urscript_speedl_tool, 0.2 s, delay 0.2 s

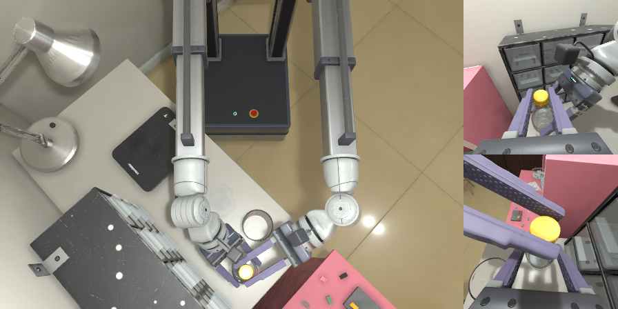R 30 844 -42, 47 73 -50, -73 0 -68, 58. L 26 756 -40, -79 36 -49, -53 0 85, 30. Camera 974, 0 96 28, 100 0 0

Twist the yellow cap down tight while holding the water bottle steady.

speedl(in_tool([0.000, 0.000, 0.000, 0.00, 0.00, 0.00]), a=5) # right
rq_move(105) # right
speedl(in_tool([-0.001, 0.004, -0.003, -0.64, 0.00, 0.26]), a=5) # left
rq_move(197) # left
